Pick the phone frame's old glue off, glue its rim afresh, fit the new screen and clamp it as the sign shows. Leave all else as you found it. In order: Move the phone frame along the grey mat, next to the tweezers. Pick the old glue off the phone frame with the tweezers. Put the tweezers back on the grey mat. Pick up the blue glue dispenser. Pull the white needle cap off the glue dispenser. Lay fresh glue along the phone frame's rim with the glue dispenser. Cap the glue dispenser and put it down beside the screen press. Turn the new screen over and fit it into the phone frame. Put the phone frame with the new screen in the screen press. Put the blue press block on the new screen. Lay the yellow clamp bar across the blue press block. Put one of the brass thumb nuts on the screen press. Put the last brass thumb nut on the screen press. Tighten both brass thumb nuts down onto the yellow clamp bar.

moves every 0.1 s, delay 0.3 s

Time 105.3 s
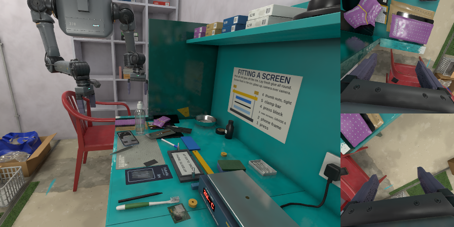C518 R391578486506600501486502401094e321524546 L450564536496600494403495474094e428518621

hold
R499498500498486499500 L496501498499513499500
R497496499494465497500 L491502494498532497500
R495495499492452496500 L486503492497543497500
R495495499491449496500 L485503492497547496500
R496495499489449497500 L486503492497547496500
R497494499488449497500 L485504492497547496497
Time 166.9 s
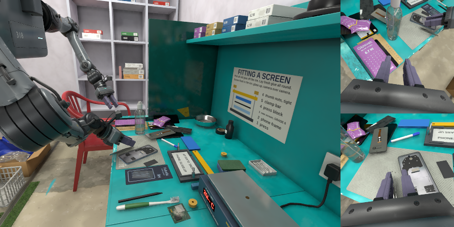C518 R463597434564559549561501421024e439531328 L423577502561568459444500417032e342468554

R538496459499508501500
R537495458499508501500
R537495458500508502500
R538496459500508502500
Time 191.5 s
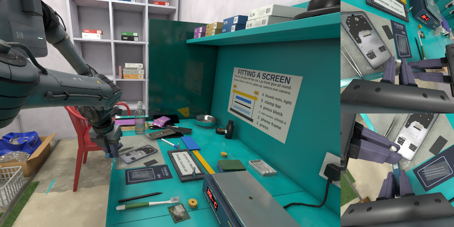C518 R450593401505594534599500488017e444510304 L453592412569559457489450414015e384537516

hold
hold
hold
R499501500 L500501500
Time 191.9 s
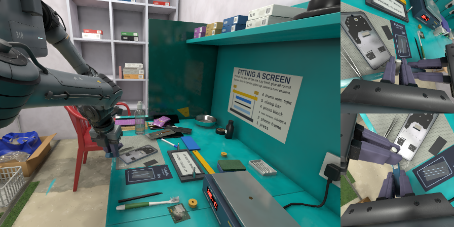C518 R450592401505594534599499487017e444510304 L454592412569559457489450414015e384537516

R499503500 L499504499
R499504500 L499505499
R499504500500500501500 L499506499
R500503500 L499506499
R500503500 L499505499
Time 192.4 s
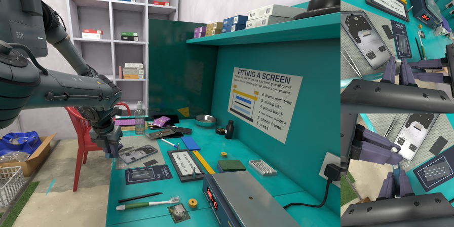C518 R450593401505594534599500488017e444510304 L453593411569559457489450414015e384537515

R501502499 L501504498
R502500498 L502503497
R503499497 L503502496
R503498497 L503502495500500501500
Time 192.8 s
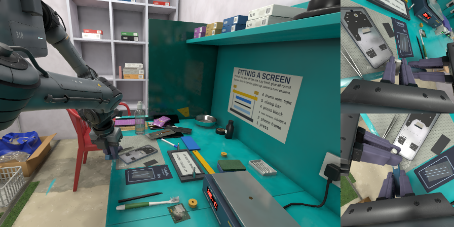C518 R449595401504594534599500488017e443511304 L453595411569559457489450414015e384538514

R503498497 L503502495
R504499497 L503502496
R504499497 L504501496
R504499497 L504501496
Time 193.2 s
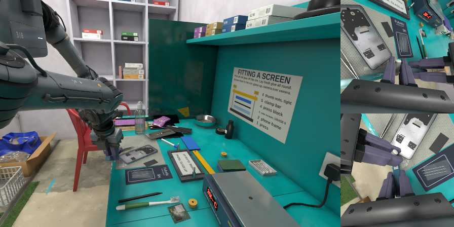C518 R451595399504594533599500487017e443510304 L454596409568559457490450414015e384539513

R504499497 L504501495
R504499497 L504501495
R504498496 L504501495
R504499496 L504501495
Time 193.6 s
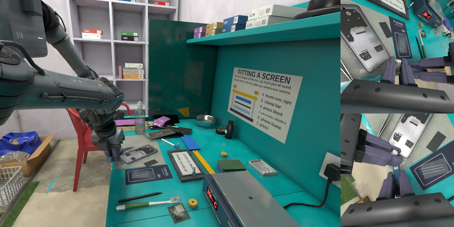C518 R452595398504594533599500487017e443509303 L456596407568559457490450414015e386539511

R504499497 L504501496
R504499497 L504501496
R504499497 L504501495
R504499496 L504501495
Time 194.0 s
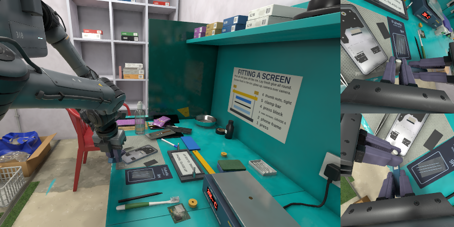C518 R454595396504594533599500488017e442508301 L458596406569559457490450414015e387540509

R504498496 L503501495
R504499496 L503501495
R504499497 L504501496
R504499497 L504501496
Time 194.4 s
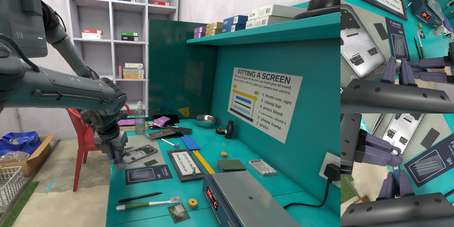C518 R456595394504594533599500488017e442508300 L459596404568559457490450414015e388540507

R504499497 L504501495
R504499496 L503501495
R504499496e501494497 L504501495
R505499497 L504501496
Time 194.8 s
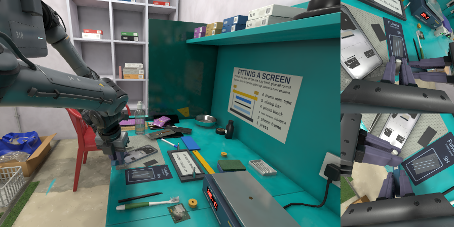C518 R457595392504594533599500487017e442507299 L461596402568559457490450414015e389541506

R505499499 L505501498
R505499502 L505501501
R505499504 L504501503
R504499505 L504501504
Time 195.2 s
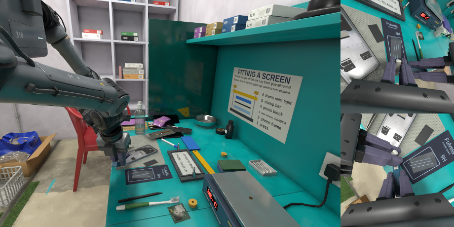C518 R459595391504594533599500488017e442505298 L463596400569559457490450414015e390541504

R504499505 L504501504
R504498505 L504501504
R504498505 L504501503
R504499504 L504501503
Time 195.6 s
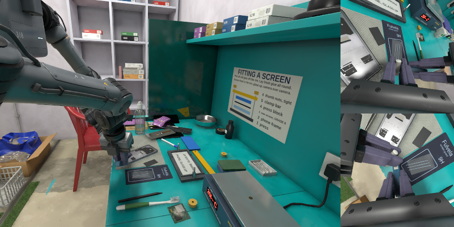C518 R461595392504594533599500488017e443505299 L465596402568559457490450414015e391540504

R504499504 L504501503
R504499505 L504501504
R504499505 L504501504
R504499505 L504501504
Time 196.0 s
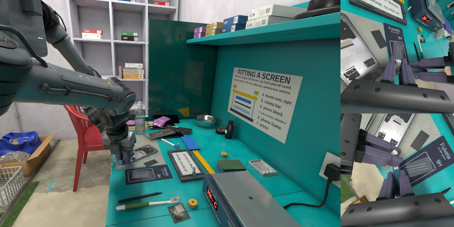C518 R463595394504594533599500487017e444506301 L467596403568559457490450414015e392540505

R504499504 L504501503
R504499504 L504501503
R504499505 L504501503
R504499505 L503502504
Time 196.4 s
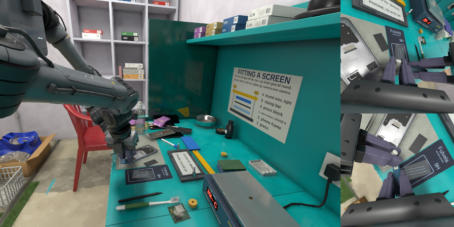C518 R465595395504594533599500487017e445506303 L469596405568559457490450414015e392539506

R504499505 L503501504
R504499505 L504501503
R504499504 L504501503
R504499504 L504501503
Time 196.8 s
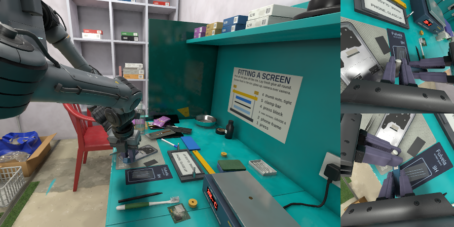C518 R467595397504594533599501488017e447506305 L470596407569559457490450414015e392538507

R504499505 L504501503
R504498505 L504501503
R504498505 L504501503
R504499504 L504501503
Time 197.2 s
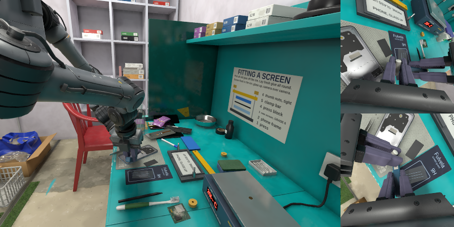C518 R469595399504594533599500487017e448507307 L472596408568559457490450414015e393538508

R504499504 L504501503
R504499505 L504501503
R504499505 L504501504
R504499505 L504501504
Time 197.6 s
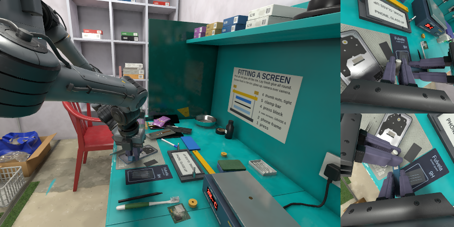C518 R470595400504594533599500487017e449507309 L474596410569559457490450414015e393537509

R504499504 L503501503
R504499504 L503501503
R504499505 L504501503
R504499505 L504501504
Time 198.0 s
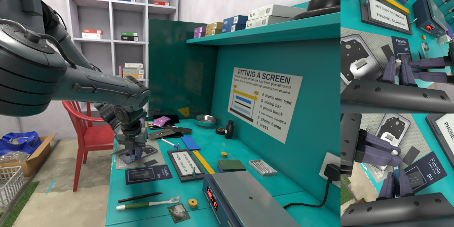C518 R472595402504594533599500487017e450507311 L476596412569559457490450414015e394536509

R504499505 L504501503
R504499504 L504501503
R504499504 L504501503
R504499505 L504501503
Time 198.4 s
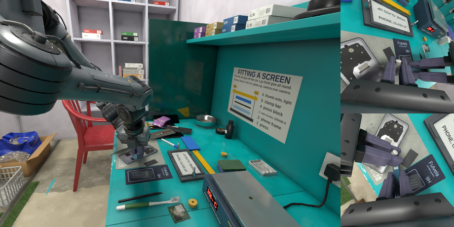C518 R474595404504594533599500487017e451508313 L478596414568559457490450414015e394536510

R504498505 L504501504
R504498505 L504501503
R504499504 L504501503
R504499504 L504501503
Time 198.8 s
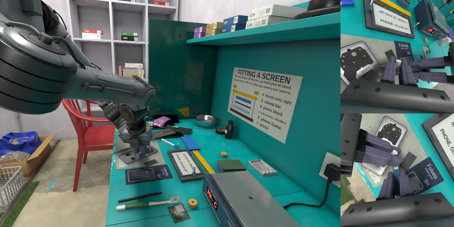C518 R476595406504594533599500487017e452508314 L480596415568559457490450414015e395535511

R504499505 L504501503
R504499505 L504501503
R504499505 L504501503
R504499504 L504501503
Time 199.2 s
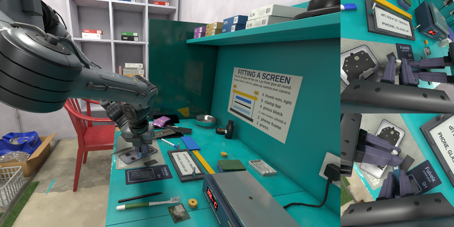C518 R478595407504594533599500487017e453508316 L481596417568559457490450414015e395535511

R504499504 L504501503
R504499505 L504501503
R504499505 L504501503
R504499505 L504501503
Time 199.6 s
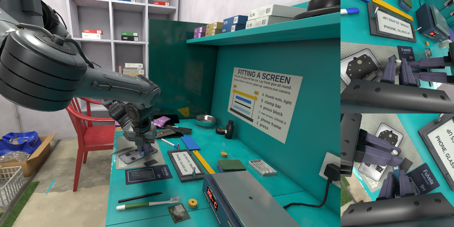C518 R480595409504594533599500487017e454508319 L483596419568559457490450414015e396534512

R504499504 L504501503
R504498504 L504501503
R504498505 L504501503
R504499505 L504501504
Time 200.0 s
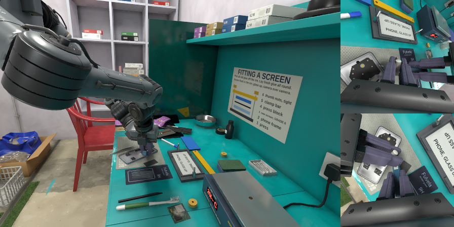C518 R481595411504594533599500487017e455508321 L485596420568559457490450414015e396533512

R504499505 L504501504
R504499505 L504501503
R504499504 L504501503
R504499505 L504501503
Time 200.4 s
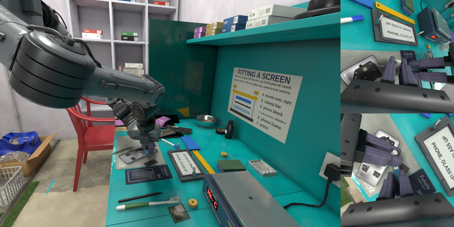C518 R483595412504594533599500487017e455508323 L487596422568559457490450414015e397533513

R504499505 L504501503
R504499505 L503501503
R503499505 L503501503
R504499504 L504501503
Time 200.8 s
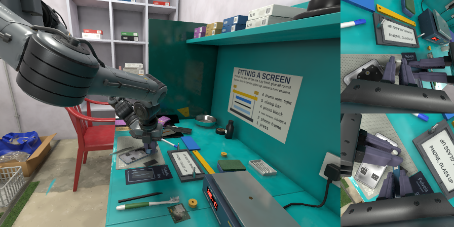C518 R485595414504594533599500487017e456508325 L489596424569559457490450414015e397532513

R504499505 L504501503
R504499505 L504501503
R502499505 L502501504
R500499506 L500501504
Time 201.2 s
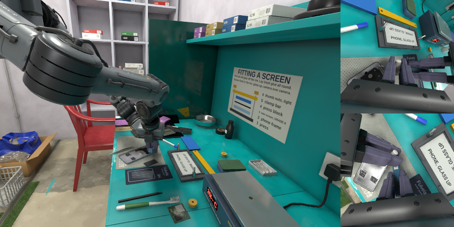C518 R487595416504594533599500487017e457508327 L491596426568559457490450414015e398532513

R498499506 L498501504
R496499505 L496501503
R496499504501499500500 L495501503
R496499504 L495501503
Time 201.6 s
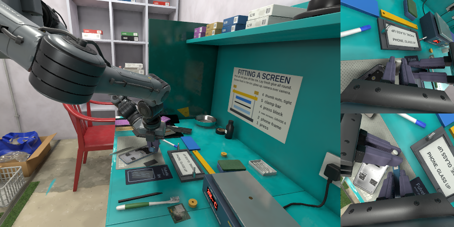C518 R487595418504594533599500487017e458508329 L491596428568559457490450414015e398531514

R496499505 L496501503
R496499505 L496501503
R496499505 L496501503
R495499504 L495501503
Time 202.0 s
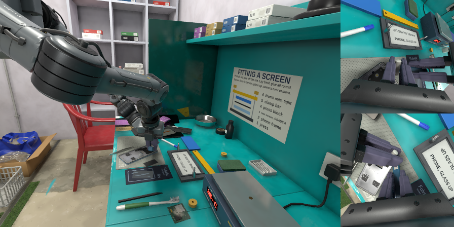C518 R486595420504594533599500488017e458509330 L490596430569559457490450414015e396531516

R495499504 L495501503
R496499505 L496501503
R496499505 L496501503
R496499505 L496501503
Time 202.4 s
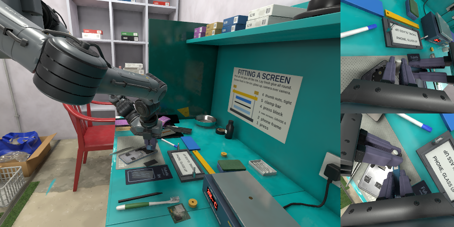C518 R484595422504594533599500488017e458509331 L488596431568559457490450414015e395530518

R495499504 L495501503
R495499504 L495501503
R495499504 L495502503
R496499505 L496502503
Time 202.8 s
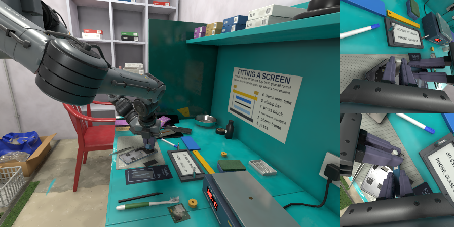C518 R483595423504594533599500488017e458510332 L486596433569559457490450414015e393530520

R496499505 L496501503
R496499505 L496501503
R496499504 L495501503
R495499504 L495501503
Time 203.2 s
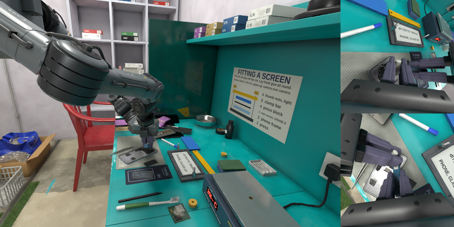C518 R481595425504594533599500488017e458510333 L484596435568559457490450414015e392529521

R496499504 L496501503
R496499505 L496501503
R496499505 L496501503
R495499505 L495501503
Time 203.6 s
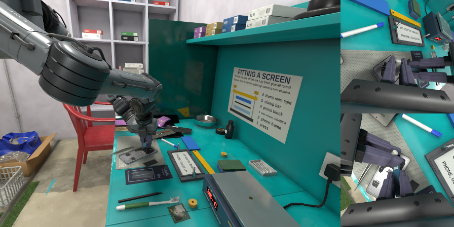C518 R479595427504594533599500488017e458511334 L483596437568559457490450414015e390529523

R495499504 L495501502
R495499503 L495501502
R495499501 L495501500
R495499499 L495502498
